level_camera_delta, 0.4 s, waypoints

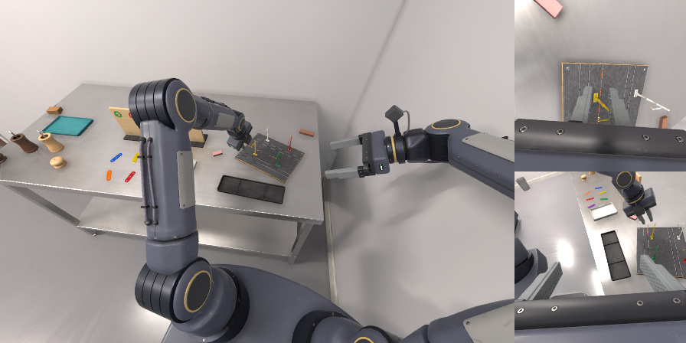R 199 407 358, -82 51 24, 34 11 93, 110. L -56 631 642, 13 90 43, 49 -43 76, 22. Camera 716, 0 79 61, 100 0 0

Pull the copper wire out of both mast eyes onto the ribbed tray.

R500500500 L501501500500500500478
